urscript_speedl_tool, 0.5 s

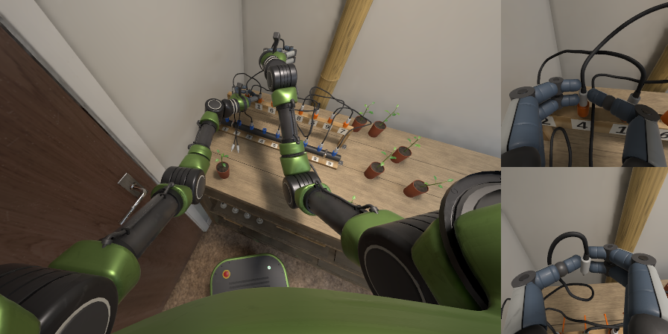R 127 400 749, 44 16 89, 90 -8 -43, 5, tips 0 -11 128, 12 10 130, -12 11 130. L -12 582 760, 29 17 94, 95 7 -30, 8, tips 0 12 127, 12 -13 130, -12 -13 130. Base. Camera 1610, 0 86 51, 100 0 0

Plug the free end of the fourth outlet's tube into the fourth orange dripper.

speedl(in_tool([0.000, 0.000, 0.000, 0.00, 0.00, 0.00]), a=5) # right
rq_move(255) # right
set_thumb([0.000, 0.000, 0.000]) # right
set_index([0.000, 0.000, 0.000]) # right
set_middle([0.000, 0.000, 0.000]) # right
speedl(in_tool([0.000, 0.000, 0.000, 0.00, 0.00, 0.00]), a=5) # left
rq_move(199) # left
set_thumb([0.000, 0.012, 0.001]) # left
set_index([0.000, -0.007, 0.001]) # left
set_middle([0.000, -0.010, 0.000]) # left
set_base([0.000, 0.000, 0.000])
